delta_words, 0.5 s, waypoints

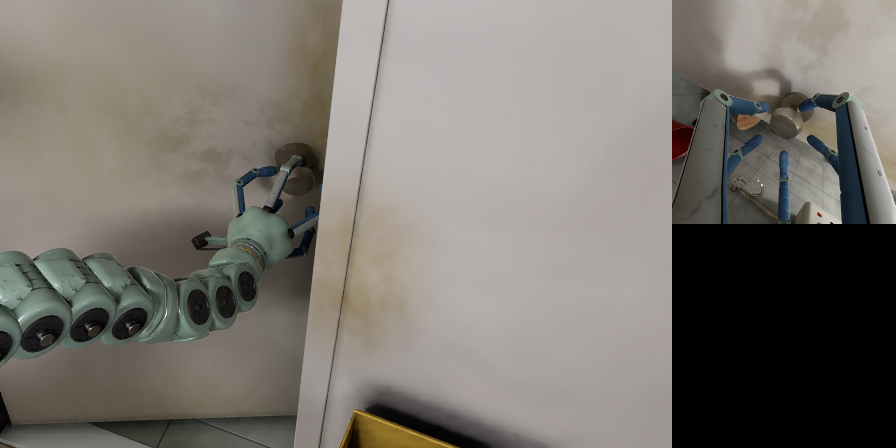R 45 1361 1041, 35 34 87, 61 -79 7, 75, tips 0 -46 191, 43 -14 191, 26 35 191, -25 34 191, -39 -13 190. Camera 2437, 6 81 58, 100 -8 0

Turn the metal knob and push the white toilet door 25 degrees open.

R left 57 up 25 near 84 tipaway 0 open 9t500497500i503499500m503504500r497505501l494498501
